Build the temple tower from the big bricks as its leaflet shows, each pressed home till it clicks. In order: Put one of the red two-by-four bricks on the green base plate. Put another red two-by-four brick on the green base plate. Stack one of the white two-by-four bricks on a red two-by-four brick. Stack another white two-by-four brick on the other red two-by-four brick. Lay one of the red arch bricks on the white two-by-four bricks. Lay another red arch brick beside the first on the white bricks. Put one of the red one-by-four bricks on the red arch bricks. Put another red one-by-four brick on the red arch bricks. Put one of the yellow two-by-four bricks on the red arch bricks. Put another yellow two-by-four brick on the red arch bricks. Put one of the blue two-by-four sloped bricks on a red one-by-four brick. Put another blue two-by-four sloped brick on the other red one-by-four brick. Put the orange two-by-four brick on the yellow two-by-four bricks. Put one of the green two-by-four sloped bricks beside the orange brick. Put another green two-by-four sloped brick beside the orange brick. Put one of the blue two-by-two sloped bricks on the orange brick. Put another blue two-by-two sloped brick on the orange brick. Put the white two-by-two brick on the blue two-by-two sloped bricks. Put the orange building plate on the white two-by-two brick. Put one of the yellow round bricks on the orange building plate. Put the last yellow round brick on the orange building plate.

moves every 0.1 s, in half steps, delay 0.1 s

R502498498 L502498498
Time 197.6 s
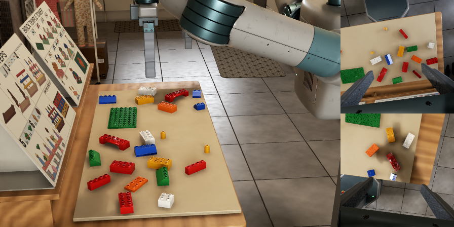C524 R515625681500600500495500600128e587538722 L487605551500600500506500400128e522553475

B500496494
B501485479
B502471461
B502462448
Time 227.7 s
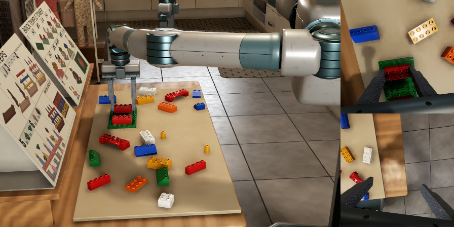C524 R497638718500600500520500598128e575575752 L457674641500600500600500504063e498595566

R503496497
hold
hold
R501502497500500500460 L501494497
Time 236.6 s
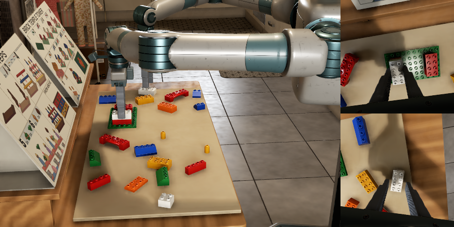C524 R477667687500600500526500597044e546585734 L458669617499600500496500600031e494590540

R498542501
R500538500
R499526498e493506494
Re494502496 Le503510507
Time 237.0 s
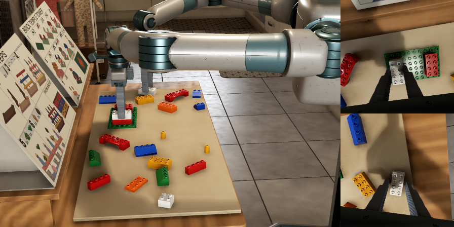C524 R477674687500600500527500596044e545588734 L458669617499600500496500600031e494590540

hold
hold
hold
R500498500500500500472
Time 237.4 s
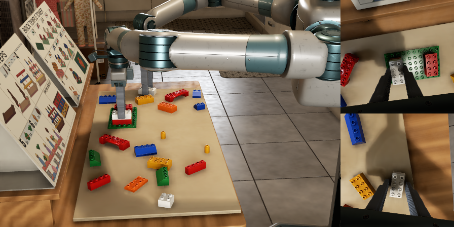C524 R477675687500600500527500596044e545588733 L458669617499600500496500600031e494589540

hold
hold
R499500498
hold
hold
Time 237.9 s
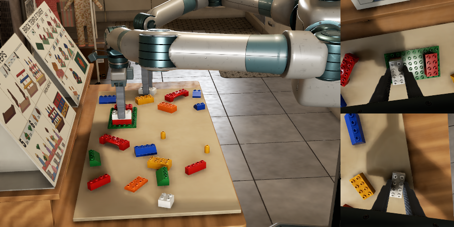C524 R477675687500600500527500596030e545588734 L458669617499600500496500600031e494589540

hold
hold
R497500497
hold
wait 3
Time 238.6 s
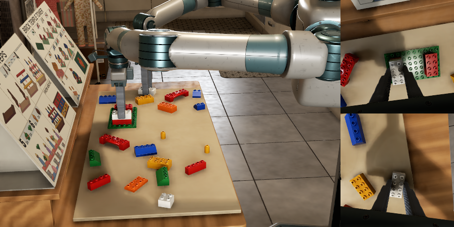C524 R476675687500600500527500596030e545588733 L458669617499600500496500600031e494589540

R499494498 L503514497
R499486498 L503502497
R499476498 L503498497
R502470499 L503498497499500498513
R503464497
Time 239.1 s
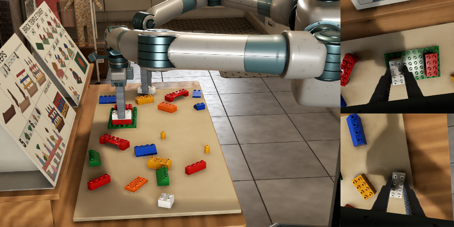C524 R476673687500600500527500596030e545588734 L458669617499600500496500600031e494589540

R500464494 L503494497
R493464475500496500500 L503468497
R484468452500492500500 L501444491500504500500
R469472418500484500500 L500440472501512502500
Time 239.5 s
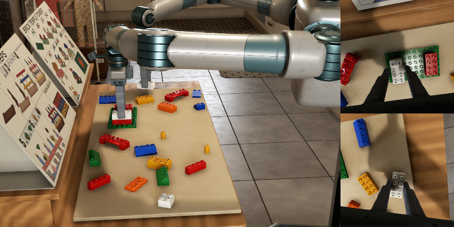C524 R475667684500600500526500597030e544585732 L458666616500600500496500600044e494587539

R455478386500478500500e426490417 L497454448500524500500
R447484364500474500500e415496397 L495478408500542500500
R443488353501470502500e412498384 L492496375500558500500
R441494349501470502500e418504379 L490512352500568500500
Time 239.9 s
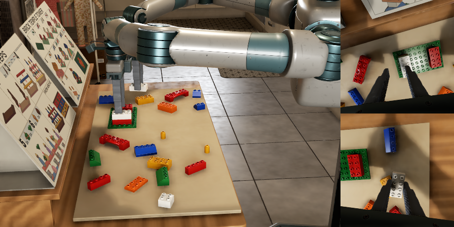C524 R467664665500600500513500599030e532583718 L457660605500600500515500599044e495584528

R445496354501472502500e423512375 L491520350500572500500
R454500376501476502500e440512390 L493526368500562500500
R465504406498482501500e454514411 L496530397499550498500
R478506442498488501500 L500528436499532498500
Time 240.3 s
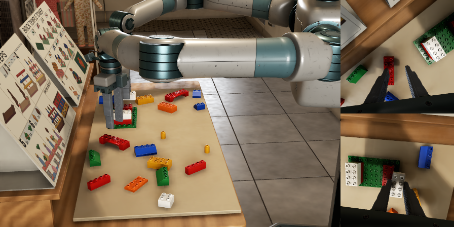C524 R459664644500600500498500600030e522584701 L456664583500600501549500587044e498586509

R489506472 L501526468
R498504490
hold
hold
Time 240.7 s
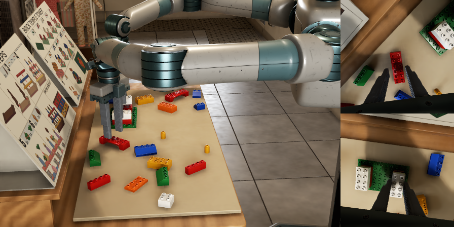C524 R457665641500600500496500600030e520585697 L455668579500600500555500583044e498588506

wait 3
L503500503
R505498502
hold
R505498502
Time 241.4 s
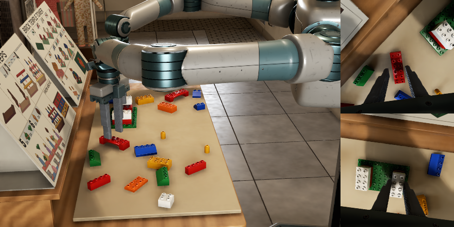C524 R457665641500600500496500600030e520585698 L456668579500600500555500584044e498588506

L503498501
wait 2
R502504499
R501510497
R502514499
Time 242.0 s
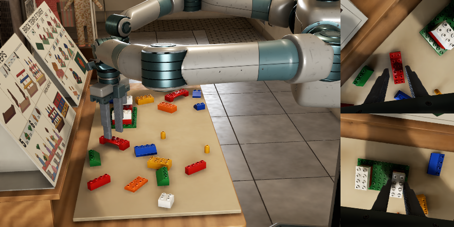C524 R458665641500600500496500600030e520585698 L456668579500600500555500584044e498588506

R503512501501500502500
R501508504
R500502504
R498502501
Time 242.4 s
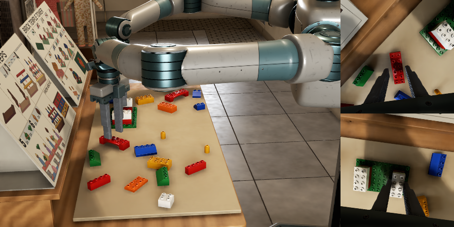C524 R458667641499600500496500600030e520586698 L456668579500600500555500584044e498588506

R497502499
R501502497
R506502498
R504510499
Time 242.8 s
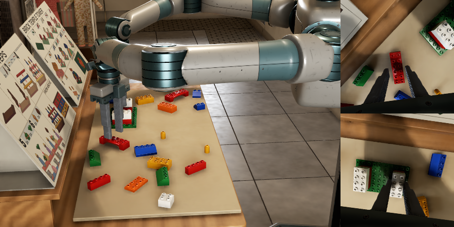C524 R457667641500600500496500600030e520586697 L456668579500600500555500584044e498588506

R504520500
R504524500
R503528501
R503528501
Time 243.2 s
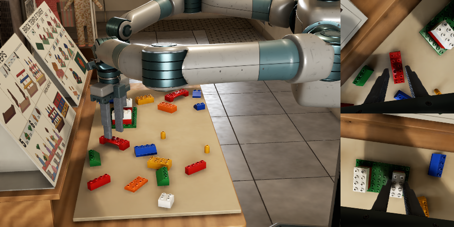C524 R457668641499600500496500600030e520586698 L456668579500600500555500584044e498588506

hold
hold
L499516503
L500532504
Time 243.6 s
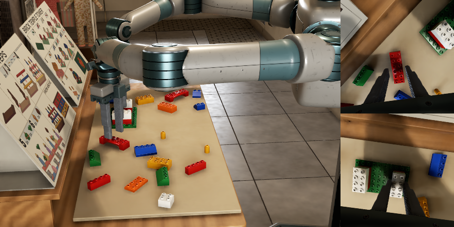C524 R457668641499600500496500600030e520587697 L456668579500600500555500584044e498589506

L500542504
L501540502
L500526500
hold
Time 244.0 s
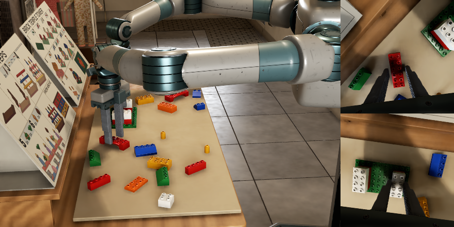C524 R457668641499600500496500600030e520587697 L456673580500600500555500584044e498592507

hold
hold
L501500502501500502472
hold
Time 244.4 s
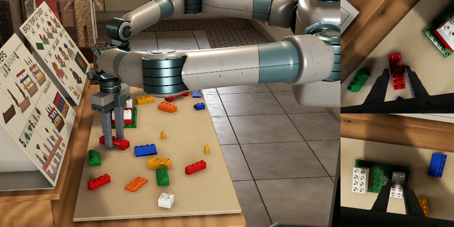C524 R457668641499600500496500600030e520587697 L456675579500600500555500584044e498593507

hold
hold
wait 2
R503510501 L500492500
R503500501 L500484500
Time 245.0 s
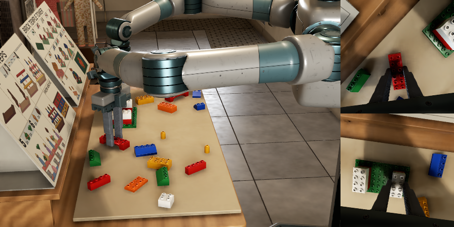C524 R457668641499600500496500600030e520587697 L456675580500600500555500584031e498593507

R503498501 L500474500
R503498501500500500513 L503468501
L503462501
R504494499 L503460501
